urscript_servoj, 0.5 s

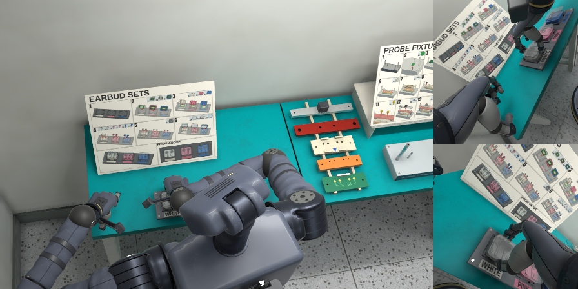R joints 50 16 -91 113 15 -103 102, 403 10 40, -1 1 -100, 98 -20 -1, 46, tips 15 14 124, 24 75 125, 7 75 125, -10 43 56, -22 42 51. L joints 12 65 -36 128 52 -52 8, 398 215 78, 0 0 -100, -74 67 0, 32, tips 16 -14 108, 16 -79 109, 6 -43 74, -10 -40 66, -21 -39 60. Torso joints 733. Base. Camera -299 273 1659, 44 -26 -86, -39 -92 7
servoj([0.8804, 0.2758, -1.5874, 1.9730, 0.2585, -1.8023, 1.7860]) # right
rq_move(133) # right
set_thumb([0.015, 0.014, 0.124]) # right
set_index([0.024, 0.075, 0.125]) # right
set_middle([0.007, 0.075, 0.125]) # right
set_ring([-0.010, 0.043, 0.056]) # right
set_little([-0.022, 0.042, 0.051]) # right
servoj([0.2065, 1.1382, -0.6254, 2.2358, 0.9137, -0.9015, 0.1451]) # left
rq_move(170) # left
set_thumb([0.016, -0.014, 0.108]) # left
set_index([0.016, -0.079, 0.109]) # left
set_middle([0.006, -0.043, 0.074]) # left
set_ring([-0.010, -0.040, 0.066]) # left
set_little([-0.021, -0.039, 0.060]) # left
set_torso([0.733])
set_base([0.000, 0.000, 0.0000])

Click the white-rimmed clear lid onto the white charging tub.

servoj([0.8956, 0.2751, -1.5894, 1.9890, 0.2796, -1.8210, 1.7919]) # right
rq_move(173) # right
set_thumb([0.018, 0.044, 0.118]) # right
set_index([0.023, 0.060, 0.122]) # right
set_middle([0.006, 0.061, 0.121]) # right
set_little([-0.021, 0.041, 0.051]) # right
servoj([0.2064, 1.1392, -0.6248, 2.2377, 0.9137, -0.9021, 0.1464]) # left
rq_move(171) # left
set_little([-0.021, -0.039, 0.059]) # left
set_base([0.000, 0.000, 0.0003])
